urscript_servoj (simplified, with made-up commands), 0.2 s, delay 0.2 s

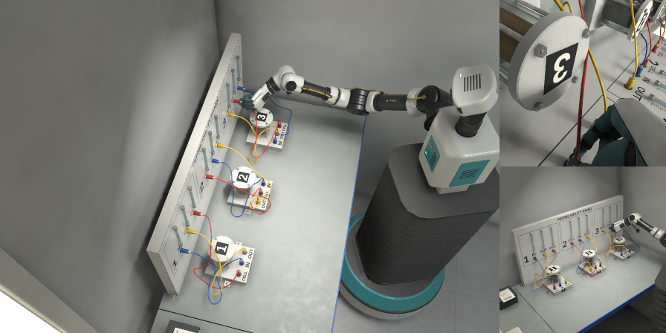R joints 39 36 73 56 -55 -117, 675 -493 190, 82 -43 -38, 33 90 -29, 0, tips 17 37 124, 17 55 124, 7 44 66, -10 41 58, -22 41 53. Torso joints 312. Base. Camera 801 815 1762, -6 -53 -85, -99 14 -1
servoj([0.6886, 0.6276, 1.2795, 0.9785, -0.9667, -2.0410])
rq_move(255)
set_thumb([0.017, 0.037, 0.124])
set_index([0.017, 0.055, 0.124])
set_middle([0.007, 0.044, 0.066])
set_ring([-0.010, 0.041, 0.058])
set_little([-0.022, 0.041, 0.053])
set_torso([0.312])
set_base([0.000, 0.000, 0.0000])

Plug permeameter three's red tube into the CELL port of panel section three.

servoj([0.7259, 0.6156, 1.2261, 0.9780, -0.9555, -2.0798])
rq_move(254)
set_thumb([0.015, 0.043, 0.123])
set_index([0.017, 0.050, 0.123])
set_middle([0.007, 0.044, 0.064])
set_ring([-0.011, 0.042, 0.056])
set_little([-0.022, 0.042, 0.051])
set_base([0.000, 0.000, 0.0001])
